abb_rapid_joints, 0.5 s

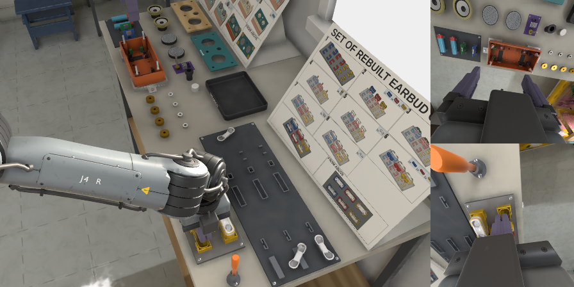R joints -28 21 11 92 -47 -57 132, 215 -389 795, 0 0 -100, -100 0 0, 2. L joints -33 -1 2 126 11 -93 -13, 240 270 945, 0 0 -100, 0 -100 0, 94. Torso joints 627. Base. Camera 87 -785 1552, 24 61 -75, 93 -36 0
T_ROB_R: MoveAbsJ [-27.9,21.1,11.0,91.8,-47.2,-56.6,132.0], vmax, fine, tool0;
T_ROB_R: g_MoveTo 2.3;
T_ROB_L: MoveAbsJ [-33.4,-0.7,1.9,125.9,10.8,-92.6,-12.8], vmax, fine, tool0;
T_ROB_L: g_MoveTo 94.0;
Set_torso [626.6];
Set_base [0.0,0.0,0.0];

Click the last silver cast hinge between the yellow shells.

T_ROB_R: MoveAbsJ [-28.1,21.1,11.1,92.0,-47.2,-56.6,132.0], vmax, fine, tool0;
T_ROB_R: g_MoveTo 13.3;
T_ROB_L: MoveAbsJ [-33.4,-0.6,1.9,125.9,10.8,-92.6,-12.8], vmax, fine, tool0;
